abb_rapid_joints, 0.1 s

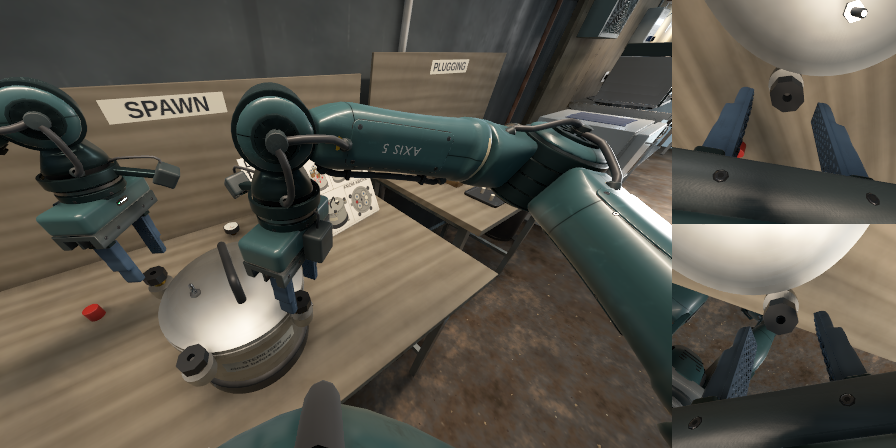R joints 100 9 -77 107 -76 100 -143, 314 36 218, -1 0 -100, 91 -43 0, 50. L joints 140 62 -126 117 -66 89 139, 376 282 219, 0 0 -100, -100 -1 0, 50. Torso joints 294. Base. Camera 116 -4 476, 80 -4 -61, -5 -100 0
T_ROB_R: MoveAbsJ [100.2,8.5,-77.4,107.4,-75.6,100.3,-143.5], vmax, fine, tool0;
T_ROB_R: g_MoveTo 49.6;
T_ROB_L: MoveAbsJ [139.7,61.5,-125.9,117.3,-66.4,89.0,139.1], vmax, fine, tool0;
T_ROB_L: g_MoveTo 49.8;
Set_torso [294.0];
Set_base [0.0,0.0,0.0];

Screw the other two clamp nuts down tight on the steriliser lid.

T_ROB_R: MoveAbsJ [98.2,8.1,-79.6,108.5,-78.5,98.5,-144.0], vmax, fine, tool0;
T_ROB_R: g_MoveTo 46.8;
T_ROB_L: MoveAbsJ [139.7,61.5,-126.6,118.0,-66.7,88.1,147.7], vmax, fine, tool0;
